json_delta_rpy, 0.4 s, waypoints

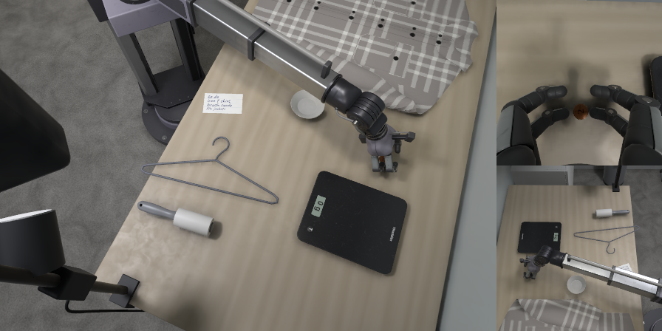R 933 509 791, 36 42 -84, 76 -65 0, 30, tips 18 -23 131, 18 23 130, -18 22 131, -18 -23 131. Camera 1160 -16 1725, -37 13 -92, 38 92 -3

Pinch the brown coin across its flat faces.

{"arm": {"position": {"x": 0.7, "y": 0.0, "z": -0.3}, "rotation": {"roll": 0.2, "pitch": -0.2, "yaw": 0.0}, "grip": 0.15, "thumb": {"thumb_x": 0.0, "thumb_y": 6.3, "thumb_z": 0.0}, "index": {"index_x": 0.0, "index_y": -6.5, "index_z": 0.0}, "middle": {"middle_x": 0.0, "middle_y": -6.3, "middle_z": 0.0}, "ring": {"ring_x": 0.0, "ring_y": 6.5, "ring_z": -0.1}}}
